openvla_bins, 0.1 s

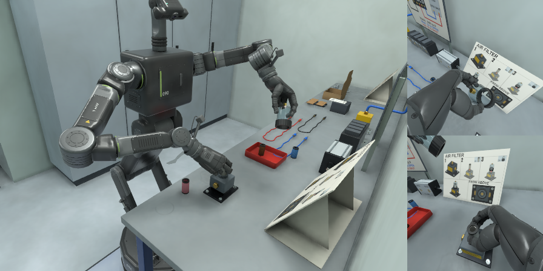R 75 119 959, 38 46 80, 77 32 -55, 21, tips 16 28 124, 24 64 125, 6 65 125, -10 43 56, -22 42 51. L 289 -86 920, -14 96 -25, -94 -21 -27, 40, tips 15 -20 124, 24 -77 125, 6 -73 125, -10 -43 56, -22 -42 51. Base. Camera 1516, 6 -89 -46

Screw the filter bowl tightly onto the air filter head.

128 128 128 128 131 130 19 127 118 131 129 133 130 128 132 130 128 128 128 128 128 128 128 128 128 128 128 128 67 128 128 128 128 128 128 128 128 128 128 128 128 128 128 128 128 128 128
